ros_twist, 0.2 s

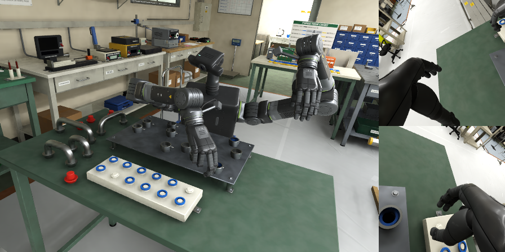R 645 47 961, -1 0 -100, 77 63 0, 43, tips 15 18 124, 24 76 125, 6 76 126, -10 41 65, -22 39 58. L 473 315 1135, 0 0 -100, -100 0 0, 96, tips 15 12 123, 21 -106 124, 4 -106 125, -13 -107 122, -28 -104 102. Base. Camera 1306 93 1411, -89 -14 -43, -19 98 8

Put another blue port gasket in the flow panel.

right_twist: {linear: {x: 0.181, y: -0.093, z: -0.068}, angular: {x: 0.00, y: -0.01, z: -0.31}}
right_gripper: {position: 0.042}
right_thumb: {thumb_x: 0.000, thumb_y: 0.000, thumb_z: 0.000}
right_index: {index_x: 0.000, index_y: 0.000, index_z: 0.000}
right_middle: {middle_x: 0.000, middle_y: 0.000, middle_z: 0.000}
right_ring: {ring_x: 0.000, ring_y: 0.000, ring_z: 0.007}
right_little: {little_x: 0.003, little_y: 0.000, little_z: 0.007}
left_twist: {linear: {x: 0.000, y: 0.000, z: 0.000}, angular: {x: 0.00, y: 0.00, z: 0.00}}
left_gripper: {position: 0.096}
left_thumb: {thumb_x: 0.000, thumb_y: 0.000, thumb_z: 0.000}
left_index: {index_x: 0.000, index_y: 0.000, index_z: 0.000}
left_middle: {middle_x: 0.000, middle_y: 0.000, middle_z: 0.000}
left_ring: {ring_x: 0.000, ring_y: 0.000, ring_z: 0.000}
left_little: {little_x: 0.000, little_y: 0.000, little_z: 0.000}
cmd_vel: {linear: {x: 0.000, y: 0.000}, angular: {z: 0.00}}
